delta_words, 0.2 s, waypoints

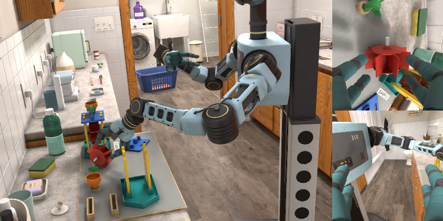R 45 336 1549, 40 7 -91, -92 7 -39, 112, tips 19 -66 131, 19 66 131, -19 66 131, -19 -66 131. L -253 551 1234, -66 71 25, -66 -71 25, 56, tips 19 35 131, 19 -37 131, -19 -37 131, -19 37 131. Camera 644, -2 33 94, 100 8 0

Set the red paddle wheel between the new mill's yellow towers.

R right 0 tipaway 0 L left 10 down 12 away 4 tipaway 0 close 25t500486498i500522496m500522496r500478496
